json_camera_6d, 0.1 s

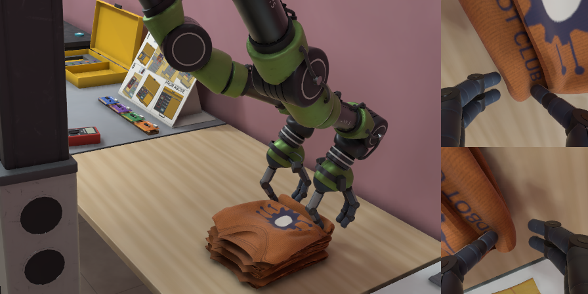R 254 169 1360, 5 90 42, 95 -17 25, 36, tips 0 -29 146, 12 25 147, -12 25 147. L 160 121 1458, 6 91 41, -99 11 -12, 36, tips 0 28 145, 12 -25 147, -12 -24 147. Base. Camera 770, 6 -92 -39
{"right": {"position": [0.254, 0.169, 1.360], "rotation": [-0.297, -0.390, 0.872, 0.954, -0.171, 0.248], "gripper": 0.036, "thumb": [0.000, -0.029, 0.146], "index": [0.012, 0.025, 0.147], "middle": [-0.012, 0.025, 0.147]}, "left": {"position": [0.160, 0.121, 1.458], "rotation": [0.157, 0.394, -0.906, -0.986, 0.115, -0.121], "gripper": 0.036, "thumb": [0.000, 0.028, 0.145], "index": [0.012, -0.025, 0.147], "middle": [-0.012, -0.024, 0.147]}, "base": [0.000, 0.000, 0.000]}

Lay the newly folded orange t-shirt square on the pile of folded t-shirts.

{"right": {"position": [0.255, 0.168, 1.360], "rotation": [-0.297, -0.390, 0.872, 0.953, -0.172, 0.248], "gripper": 0.036, "thumb": [0.000, -0.029, 0.145], "index": [0.012, 0.024, 0.147], "middle": [-0.012, 0.024, 0.147]}, "left": {"position": [0.162, 0.121, 1.458], "rotation": [0.157, 0.394, -0.906, -0.986, 0.115, -0.121], "gripper": 0.035, "thumb": [0.000, 0.026, 0.146], "index": [0.012, -0.026, 0.147], "middle": [-0.012, -0.024, 0.147]}, "base": [0.000, 0.000, 0.000]}
